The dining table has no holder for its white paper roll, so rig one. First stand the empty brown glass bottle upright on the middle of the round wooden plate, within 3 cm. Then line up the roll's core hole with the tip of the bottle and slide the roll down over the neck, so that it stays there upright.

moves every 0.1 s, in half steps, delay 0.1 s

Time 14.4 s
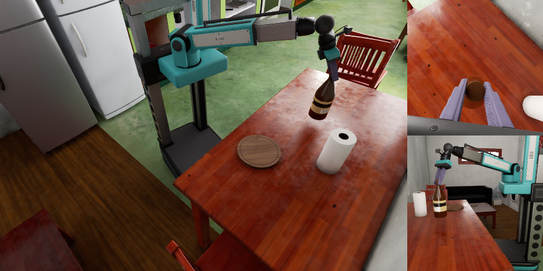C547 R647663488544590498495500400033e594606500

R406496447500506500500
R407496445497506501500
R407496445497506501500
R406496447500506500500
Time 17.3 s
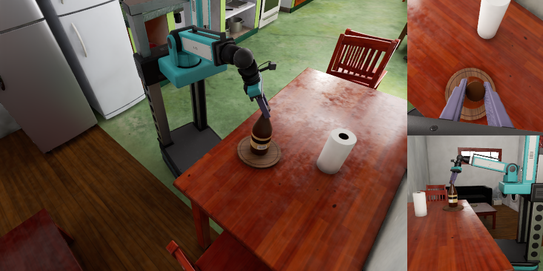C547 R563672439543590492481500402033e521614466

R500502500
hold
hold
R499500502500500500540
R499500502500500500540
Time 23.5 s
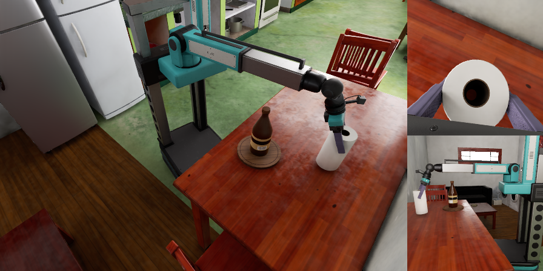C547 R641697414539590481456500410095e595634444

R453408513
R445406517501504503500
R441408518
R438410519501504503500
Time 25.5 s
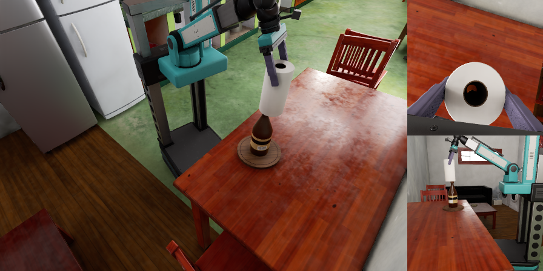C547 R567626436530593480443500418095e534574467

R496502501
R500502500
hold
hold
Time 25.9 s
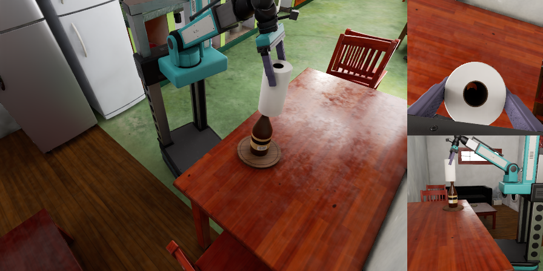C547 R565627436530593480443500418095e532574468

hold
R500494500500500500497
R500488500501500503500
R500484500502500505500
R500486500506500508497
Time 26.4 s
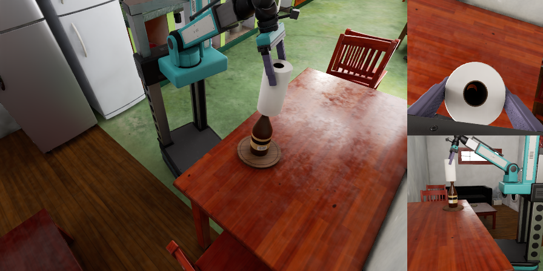C547 R565626436529594480443500418095e533573468

R497490501506500508500
R496494501504500508500
R496498501502500505497
R498500499502500501490
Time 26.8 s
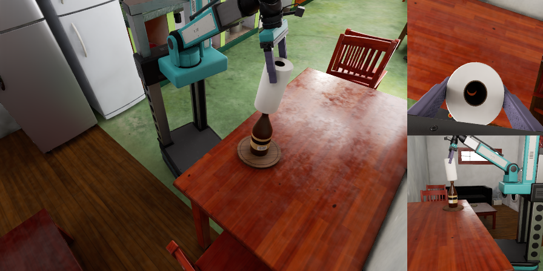C547 R565624436524596483443500418092e536569465

R500502500500500500500
R500500500500500500506
hold
R500500500
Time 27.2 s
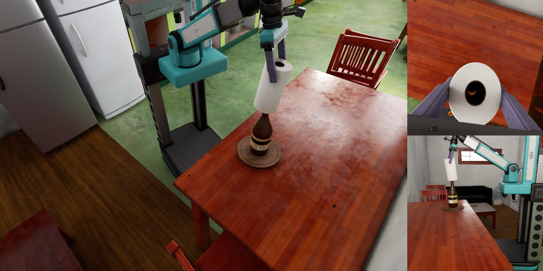C547 R565624436523596484443499418083e536569465

hold
hold
hold
hold
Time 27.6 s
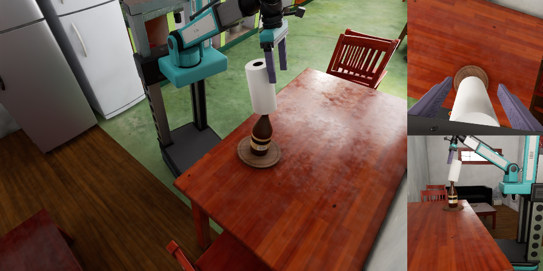C547 R565624436523596484443500418092e536569465

hold
hold
hold
hold
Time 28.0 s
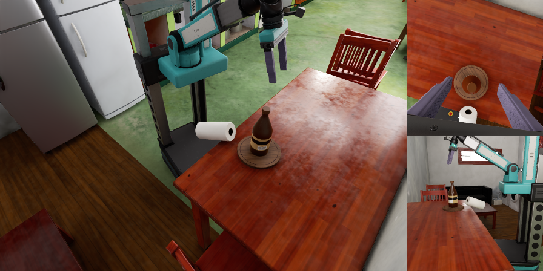C547 R565624436523596484443500418092e536569465

hold
hold
hold
hold
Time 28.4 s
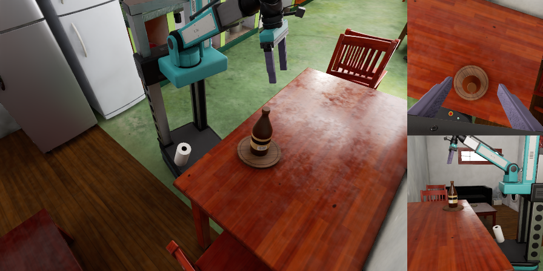C547 R565624436523596484443500418092e536569465

hold
hold
hold
hold
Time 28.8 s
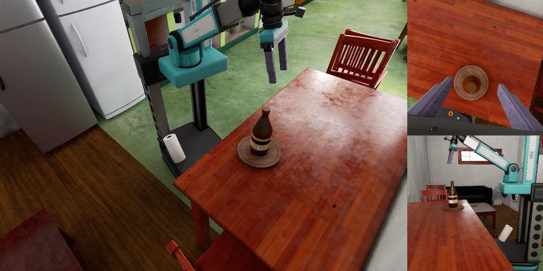C547 R565624436523596484443500418092e536569465

hold
hold
hold
hold
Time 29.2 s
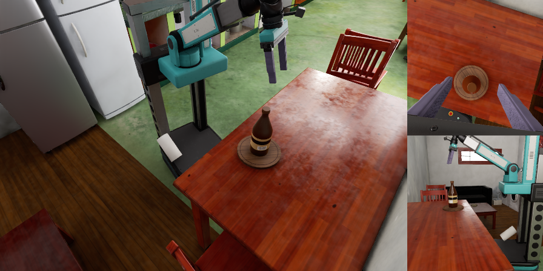C547 R565624436523596484443500418092e536569465

hold
hold
hold
hold
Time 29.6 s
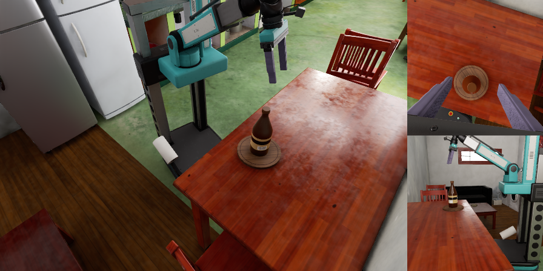C547 R565624436523596484443500418092e536569465

hold
hold
hold
hold
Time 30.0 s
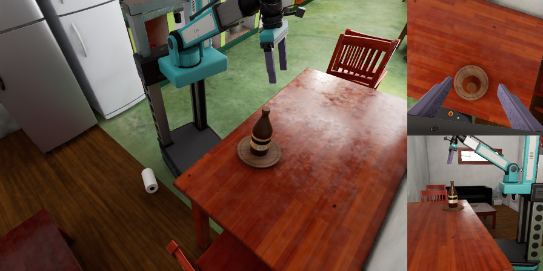C547 R565624436523596484443500418092e536569465

hold
hold
hold
hold
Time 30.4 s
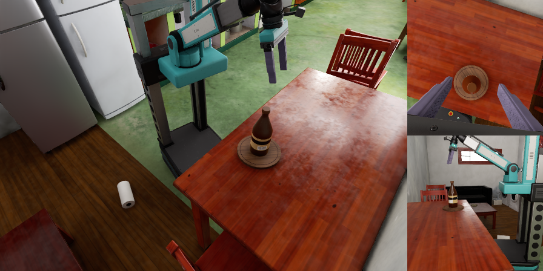C547 R565624436523596484443500418092e536569465

hold
hold
hold
hold
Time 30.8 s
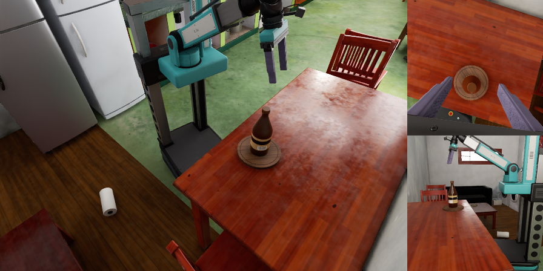C547 R565624436523596484443500418092e536569465

hold
hold
hold
hold
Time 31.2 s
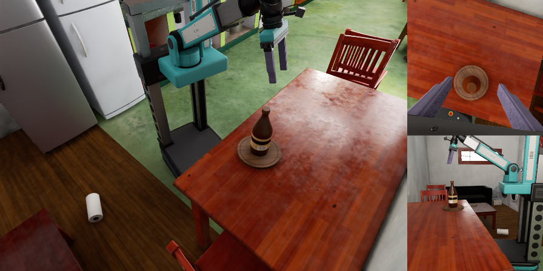C547 R565624436523596484443500418092e536569465

hold
hold
hold
hold
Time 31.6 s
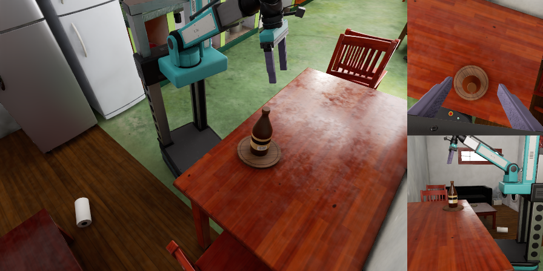C547 R565624436523596484443500418092e536569465

hold
hold
hold
hold
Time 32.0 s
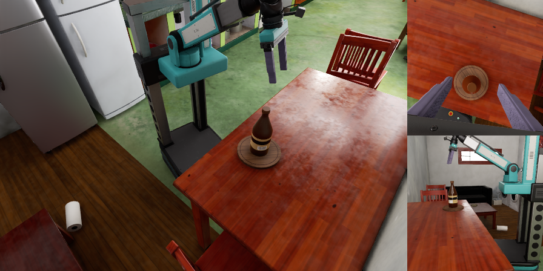C547 R565624436523596484443500418092e536569465

hold
hold
hold
hold
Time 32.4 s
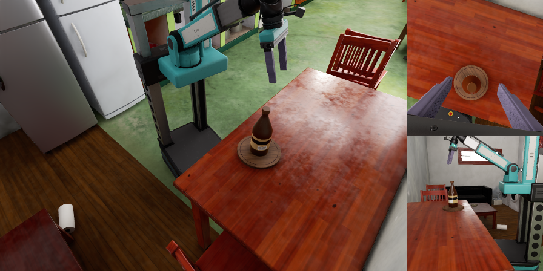C547 R565624436523596484443500418092e536569465

hold
hold
hold
hold
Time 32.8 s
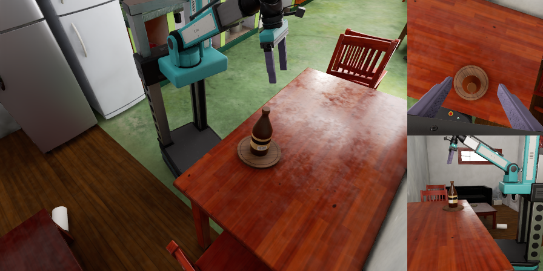C547 R565624436523596484443500418092e536569465

hold
hold
hold
hold
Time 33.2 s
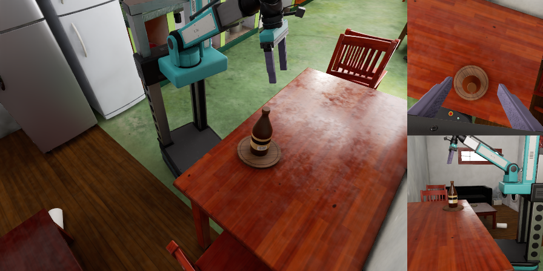C547 R565624436523596484443500418092e536569465

hold
hold
hold
hold
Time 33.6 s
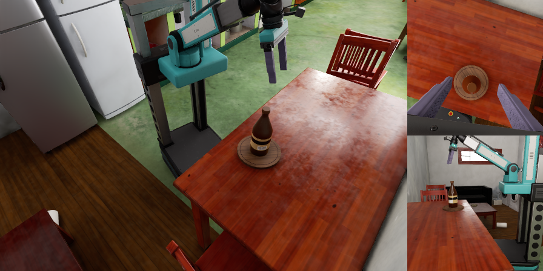C547 R565624436523596484443500418092e536569465

hold
hold
hold
hold
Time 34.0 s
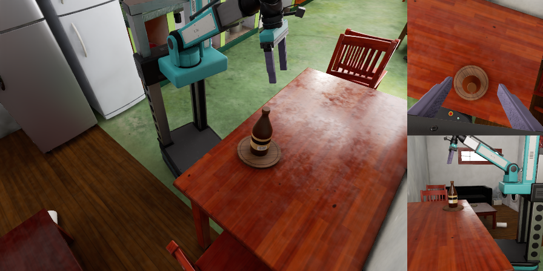C547 R565624436523596484443500418092e536569465

hold
hold
R511500506500498500536
R524502517499494502500
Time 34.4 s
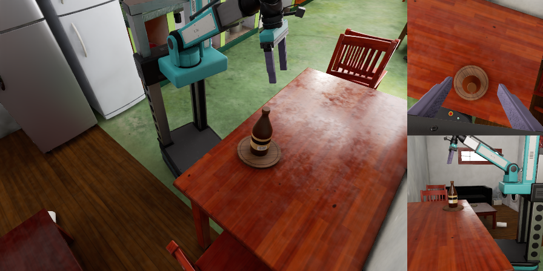C547 R565624436523596484443500418092e536569465

R544506532497488501500
R563510545497482503500
R577512558497478503500
R585514567497476503500
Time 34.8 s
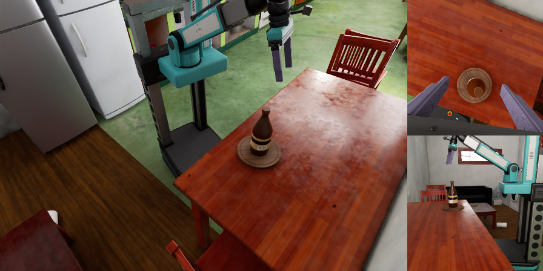C547 R573625443523596484450497413116e544570470

R585514574497474503500
R581514577497474503500
R578516580497476503500
R577518584497474503500
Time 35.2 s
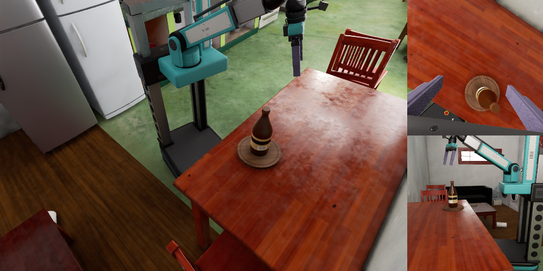C547 R591628458522596486467493406128e559573482

R574518587497474501500
R569518587497474501500
R567520589497474503500
R564522592497474503500
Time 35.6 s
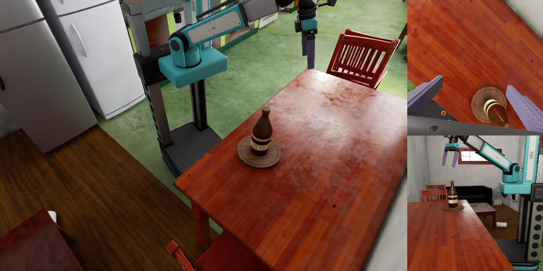C547 R605632474523597487483490402128e572576497

R560522595497476503500
R556522595497476503500
R553524597497474503500
R549528597497474503500
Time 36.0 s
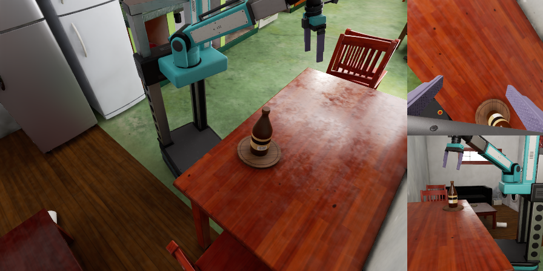C547 R620637497522597488505486401128e584580513

R544528600497474503500
R541528601494474504500
R539530602494476504500
R537532602494476504500
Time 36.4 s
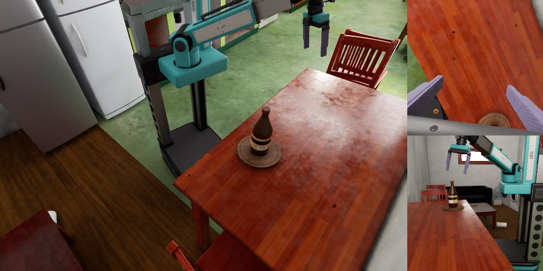C547 R629642515521597488522484404128e593585531

R532534602497474503500
R528534603496474505500
R524536603494474504500
R522540603494474504500
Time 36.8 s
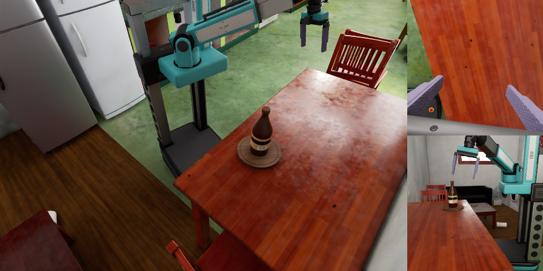C547 R637650540520597487542480411128e600590550

R517542603494474504500
R513544602494474504500
R512546601494476504500
R508548600494476506500
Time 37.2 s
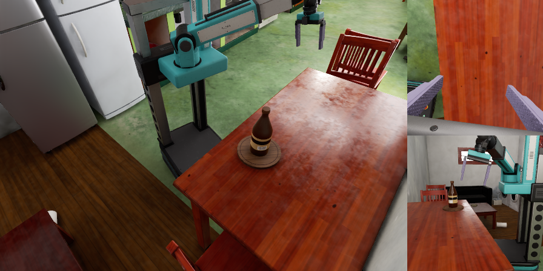C547 R641659563519597486559477423128e604598570

R504552599492474506500
R500556597492474506500
R497558594492474506500
R496562592492474506500
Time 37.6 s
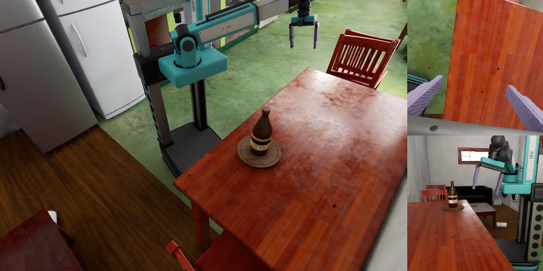C547 R642671584517597483573476437128e606608590

R493568588491476507500
R490570585489476507500
R486574582489474507500
R484578577489474507500
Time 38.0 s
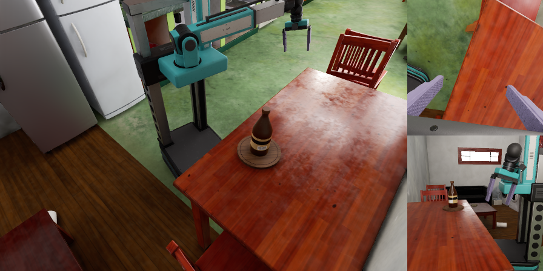C547 R640685603516596478585475453128e605620610

R482582570489476509500
R482586564489476509500
R480592557489476509500
R477596549486478510500
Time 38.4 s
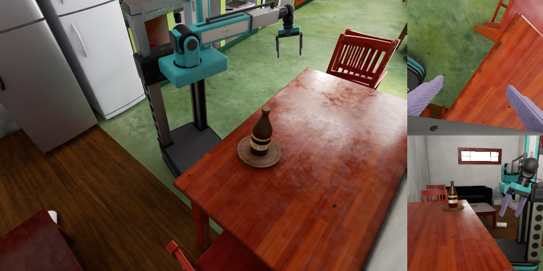C547 R636703619515595472593477472128e603636627

R475600542486478510500
R478602535486478510500
R477604524488480511500
R476606515488482511500
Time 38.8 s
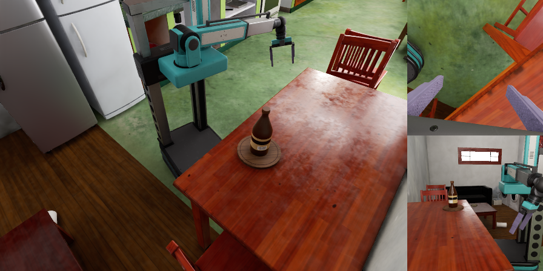C547 R631724628514592464598482491128e601656640

R475608506486482510500
R473608499485484512500
R472606488485484512500
R474604485488486511500
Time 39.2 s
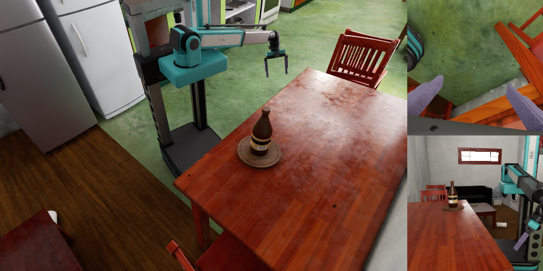C547 R626748630512589456599490505128e598679647

R475594481490488509500
R480580478490490509500
R485556482494494506500
R491532489496496505500
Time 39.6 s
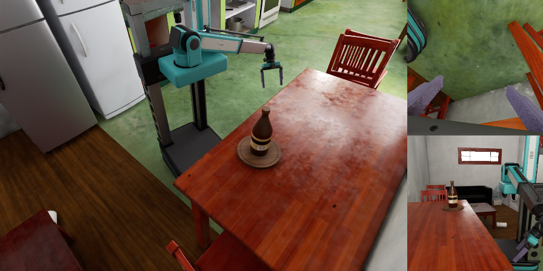C547 R621768626510585449599498515128e595699648

R496512494
R499504497
hold
hold
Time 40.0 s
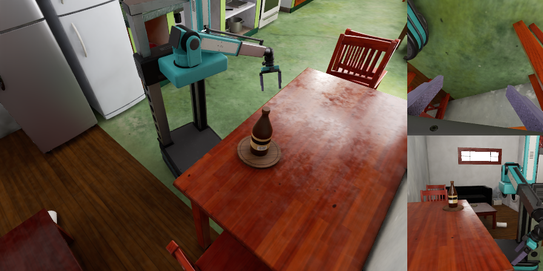C547 R619772624509585448598500517128e595703647

hold
hold
hold
hold
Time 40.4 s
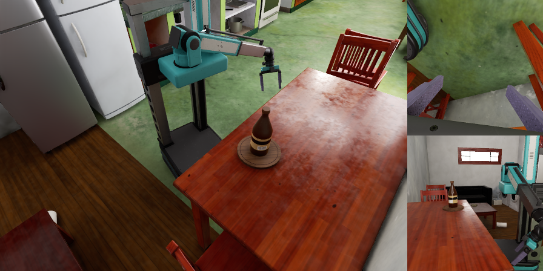C547 R619772624509585448599500517128e595703647

R494498498500504500500
R489498494498510499500
R479496488497518501500
R469494485496524501500
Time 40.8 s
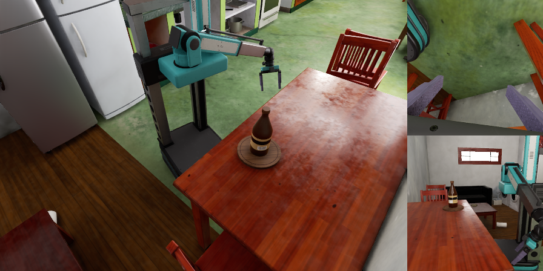C547 R618772624507585447599500514128e595703647

R462490483493530502500
R454490480491534501500
R454488480491534501500
R453486482491534501500
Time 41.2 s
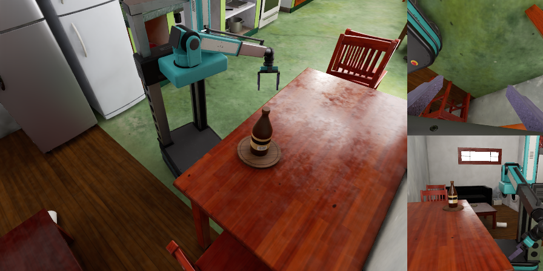C547 R612771621497583444600501496128e595703646

R458484486490530503500
R464486488490526503500
R475490493493518502500
R485494495496512501500
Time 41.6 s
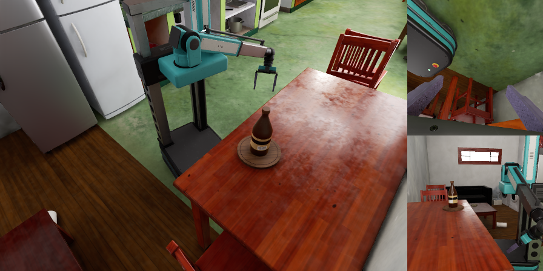C547 R601767617481578440596501470128e596703645

R492496497
hold
hold
hold
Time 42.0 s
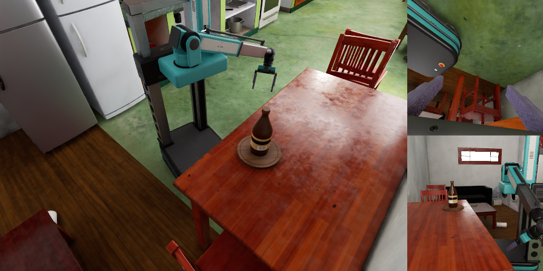C547 R599767616478577440594500465128e596703645

hold
R502490501
R505474504501502498500
R508452507501502496500
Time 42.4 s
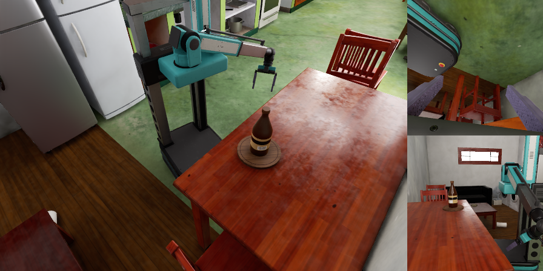C547 R599766616478577440594500465128e596702645

R514430509501504496500
R517410512504506495500
R518396515504508493500
R519390513505508491500
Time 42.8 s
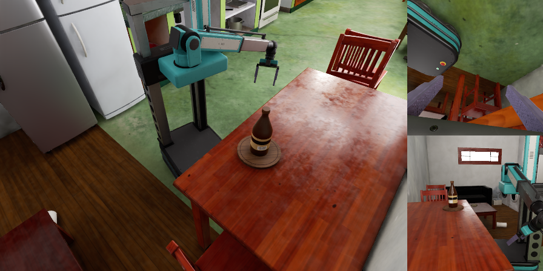C547 R602752618478578442593498463128e598689645

R519390511507510492500
R521392507508512490500
R520392503506512489500
R521392495506512489500
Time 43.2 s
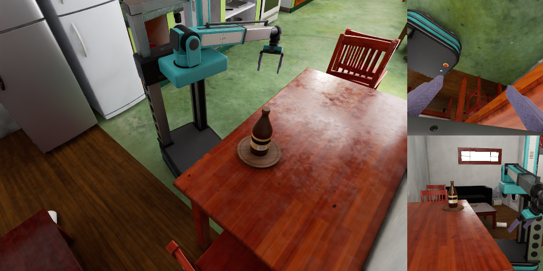C547 R606728621480583448589494456128e600665644

R522392484508512490500
R522396472508512488500
R523400464509514486500
R523404453509514486500
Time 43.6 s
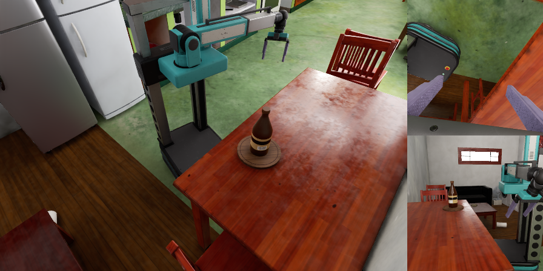C547 R610708619482587454585490448128e602643637

R524410443509514486500
R523418432509514486500
R522426423509516486500
R521434414509516486500
